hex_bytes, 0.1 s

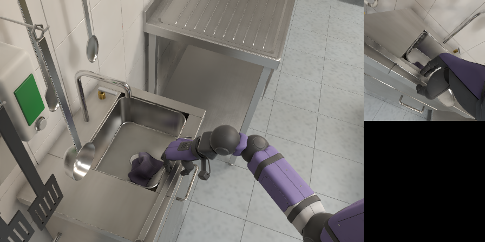R 55 892 515, 1 100 -1, -92 1 38, 30, tips 15 25 122, 24 70 123, 7 70 123, -9 31 78, -18 32 70. Base. Camera 1819, 6 78 62, 100 -8 0

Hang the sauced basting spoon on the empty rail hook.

800800800800800800C227FC8508057FB79E8068007BF806800800800800800800800800800
